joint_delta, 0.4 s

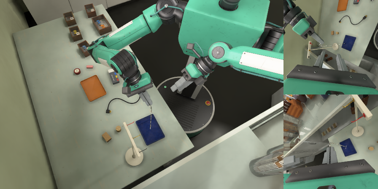R joints 55 44 -32 120 -90 92 33, 523 -157 380, 17 60 -79, 54 -72 -43, 2. L joints 126 22 -100 129 -102 55 -10, 442 -68 434, 47 -46 -76, -61 44 -65, 40. Torso joints 669. Camera 853 -46 1104, -43 -19 -88, -41 91 1

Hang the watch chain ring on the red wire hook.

R539483460444424503346502 L500499500500500500501500
